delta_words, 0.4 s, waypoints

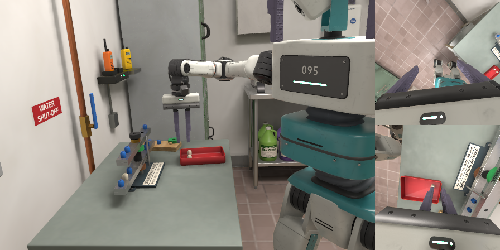R -38 357 1081, -1 100 0, -100 -1 -3, 25. L 197 4 477, 0 100 1, -73 0 69, 128. Base. Camera 459, -2 27 96, 100 6 0

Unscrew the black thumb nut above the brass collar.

R left 63 up 59 near 32 cw 2 open 25 L left 1 B500500500
